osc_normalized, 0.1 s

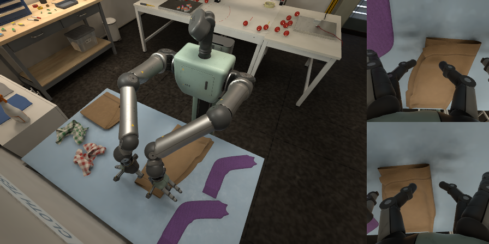R 673 -90 913, 0 -1 -100, -1 -100 1, 48, tips 0 -33 145, 23 103 129, 0 32 147, -23 103 129. L 661 71 915, 0 0 -100, -2 -100 0, 48, tips 0 33 145, 23 -101 131, 0 -32 146, -23 -103 129. Base. Camera 847 301 1824, -53 -29 -80, -48 88 0

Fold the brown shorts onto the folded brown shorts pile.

[0.003, -0.001, -0.061, 0.000, 0.000, 0.000, 0.25, 0.000, 0.000, 0.000, 0.000, 0.000, 0.000, 0.000, 0.000, 0.000, 0.000, 0.000, 0.000, -0.002, 0.004, -0.063, 0.000, 0.000, 0.000, 0.25, 0.000, 0.000, 0.000, 0.000, 0.000, 0.000, 0.000, 0.000, 0.000, 0.000, 0.000, 0.000, 0.000, 0.000, 0.000]
